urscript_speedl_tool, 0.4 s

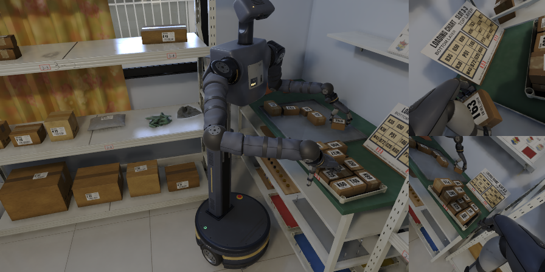R 419 694 815, 11 99 8, 82 -14 55, 96, tips 15 -12 123, 21 106 124, 4 106 125, -13 107 122, -28 104 102. L 775 807 1424, 0 100 1, -90 0 44, 68, tips 16 -4 125, 21 -88 126, 4 -88 126, -12 -87 121, -27 -87 109. Base. Camera 940, -2 52 85, 100 4 0

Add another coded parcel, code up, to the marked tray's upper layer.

speedl(in_tool([0.000, 0.000, 0.000, 0.00, 0.00, 0.00]), a=5) # right
rq_move(0) # right
set_thumb([0.000, 0.000, 0.000]) # right
set_index([0.000, 0.000, 0.000]) # right
set_middle([0.000, 0.000, 0.000]) # right
set_ring([0.000, 0.000, 0.000]) # right
set_little([0.000, 0.000, 0.000]) # right
speedl(in_tool([0.211, -0.064, -0.060, 0.00, 0.01, 0.67]), a=5) # left
rq_move(111) # left
set_thumb([0.000, 0.000, 0.000]) # left
set_index([0.000, 0.000, 0.000]) # left
set_middle([0.000, 0.000, 0.000]) # left
set_ring([0.000, 0.000, 0.000]) # left
set_little([0.000, 0.000, 0.000]) # left
set_base([0.000, 0.000, 0.000])
